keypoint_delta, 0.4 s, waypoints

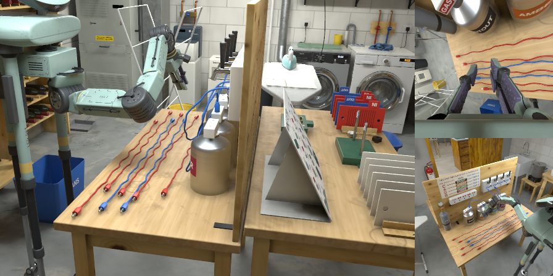R -92 405 1691, 34 86 37, -34 48 -81, 27. Base. Camera 1458, 1 36 93, 100 -3 0

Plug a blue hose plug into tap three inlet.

R487519419469517493419500531 B500500500
